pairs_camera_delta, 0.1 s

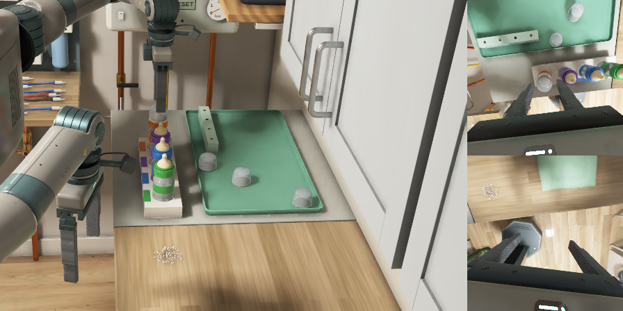R -279 178 1375, -8 86 51, -12 50 -86, 128. L -194 -142 1954, -7 86 50, 17 51 -84, 61. Base. Camera 1052, 8 -86 -51

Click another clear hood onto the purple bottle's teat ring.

R: position x=+0 y=+0 z=+0 | L: position x=+33 y=-5 z=-14 rotation rx=+0.1 ry=+0.0 rz=+0.1 | base forward=+0 left=+0 turn_left=+0.0
